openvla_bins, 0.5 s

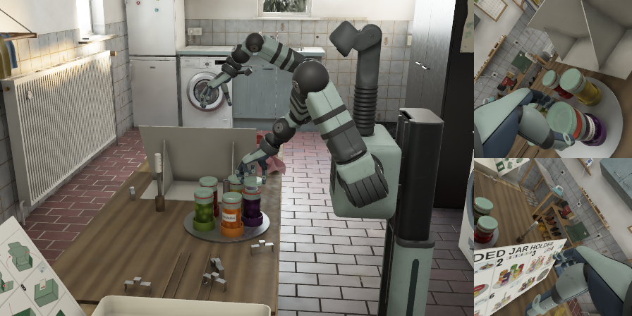R -73 -195 1804, 0 95 31, -94 10 -32, 81, tips 13 -10 103, 18 89 104, 3 90 105, -11 90 102. L 49 69 1566, 0 95 31, 97 7 -22, 53, tips 13 -5 105, 20 -71 106, 6 -71 106, -8 -36 47. Base. Camera 720, 0 -95 -31

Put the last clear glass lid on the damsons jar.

128 128 128 128 128 128 255 128 128 128 128 128 128 128 128 128 128 128 128 126 134 129 128 128 130 123 128 128 128 128 128 128 128 128 128 128 128 128 128 128 128
